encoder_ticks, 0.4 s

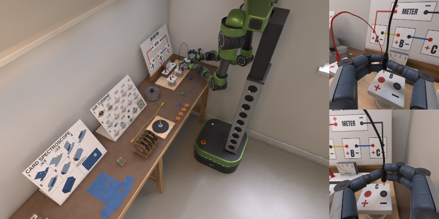R joints 21 -15 90 96 -62 -19, 545 -244 966, 100 0 0, 0 -100 6, 4, tips 0 -12 126, 12 9 130, -12 10 130. L joints -51 1 72 65 35 30, 542 -51 958, 94 35 -1, 35 -94 1, 6, tips 0 13 127, 12 -9 130, -12 -10 130. Torso joints 726. Base. Camera -161 1421 2138, 34 -59 -73, -87 -48 -2
2289,1875,3073,3138,1345,1832,4,0,-12,126,12,9,130,-12,10,130,1465,2062,2868,2788,2450,2394,6,0,13,127,12,-9,130,-12,-10,130,726,0,0,2048

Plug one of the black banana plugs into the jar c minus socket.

2285,1889,3032,3153,1348,1802,0,0,-5,122,12,3,126,-12,3,127,1475,2074,2825,2738,2451,2454,0,0,6,123,12,-2,126,-12,-3,126,726,0,0,2048
